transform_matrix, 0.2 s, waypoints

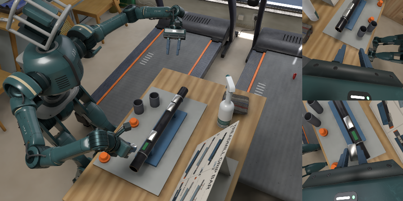R 573 -192 172, 14 55 -82, 97 -25 0, 25. L 483 382 218, 18 -67 -72, -97 -26 -1, 40. Base. Camera 998 -666 1082, -38 58 -72, 87 48 -7
right matrix: 0.204 0.969 0.138 0.573 0.798 -0.247 0.549 -0.192 0.566 -0.002 -0.824 0.172; gripper: 0.025
left matrix: 0.179 -0.967 0.182 0.483 -0.698 -0.256 -0.669 0.382 0.693 -0.008 -0.721 0.218; gripper: 0.040
base: 0.000 0.000 0.000

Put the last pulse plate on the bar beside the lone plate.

right matrix: 0.054 0.998 0.039 0.602 0.827 -0.067 0.558 -0.188 0.560 0.002 -0.829 0.166; gripper: 0.015
left matrix: 0.180 -0.967 0.183 0.483 -0.698 -0.256 -0.669 0.382 0.693 -0.007 -0.721 0.218
base: 0.000 0.000 0.001
